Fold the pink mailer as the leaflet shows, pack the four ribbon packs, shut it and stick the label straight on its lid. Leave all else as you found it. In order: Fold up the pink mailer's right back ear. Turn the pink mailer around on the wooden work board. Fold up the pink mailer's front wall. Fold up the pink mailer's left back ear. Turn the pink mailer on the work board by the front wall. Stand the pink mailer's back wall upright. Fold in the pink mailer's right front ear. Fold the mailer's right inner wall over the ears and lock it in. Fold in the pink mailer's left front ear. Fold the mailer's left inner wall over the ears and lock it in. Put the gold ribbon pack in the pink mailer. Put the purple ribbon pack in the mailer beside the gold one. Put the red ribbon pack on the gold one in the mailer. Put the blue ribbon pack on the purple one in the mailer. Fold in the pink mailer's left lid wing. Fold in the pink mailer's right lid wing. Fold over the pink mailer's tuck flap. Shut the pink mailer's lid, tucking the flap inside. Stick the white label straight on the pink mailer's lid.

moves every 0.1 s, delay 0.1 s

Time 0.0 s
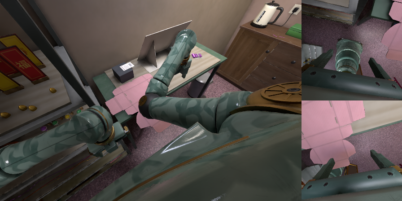C554 R536609363501600500583499556110e502583305 L465619278500600499583501556110e402575246 E466555

hold
R500499500
R502498501501499499500
R505496502502497498500
R508493504503495496500
R510490506504493494500
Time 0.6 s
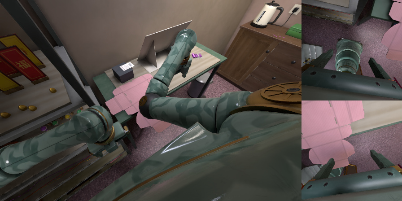C554 R536609364502600501582498557110e502583305 L465619279500600499583501556110e403575246 E466555

R512488508506491492500
R514485509507489491500
R515481511507487489500
R515478512508484486500e514511502
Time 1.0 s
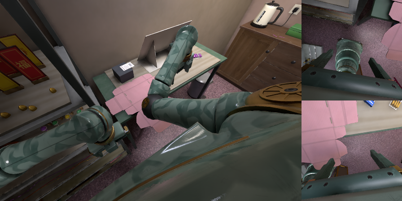C554 R541604367511599509574486565110e505585306 L465619279500600499583501556110e402575246 E466555

R514475512508482484500e517514501
R513472512508480482500e518513501
R511468513508478479500e519513500
R506466513508476476500e521514500
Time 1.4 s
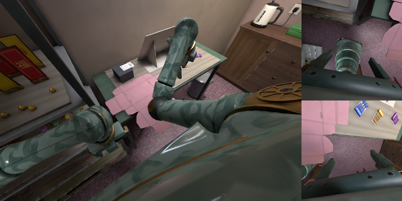C554 R548592373530592527547461580110e511590306 L465619279500600499583501556110e402575246 E466555

R501464512507474474500e522515499
R495463510506472471500e524515498
R487463508506470468500e527515496
R479465505505468465500e530516495
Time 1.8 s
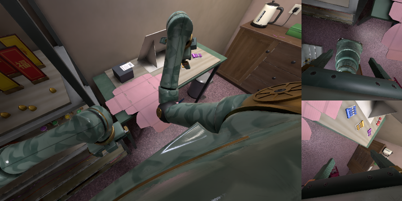C554 R548577378547572550495445583110e520596306 L465619279500600499583501556110e403575246 E466555

R472468502504466460500
R466471499503465452500
R461473497503465444500e542516489
R460476495505469441500e543513489
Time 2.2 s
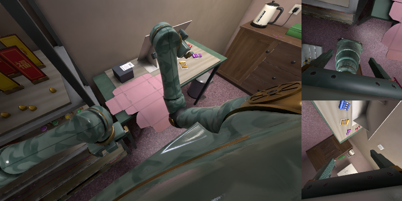C554 R536563379549538578429466561110e534603303 L465619279500600499583501556110e403575246 E466555

R459477496509475443500e540510490
R458477496514480448500e535506493
R454477495517482452500e530503496
R448477491520483455500e525500500
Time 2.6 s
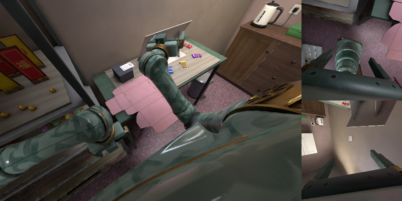C554 R521555377532499595409527531110e549607300 L465619279500600499583501556110e402575246 E466555

R441480487522483458500e522498503
R435484481525483460500e519496506
R430492474526481461500e517494508
R428501467527479462500e516493510
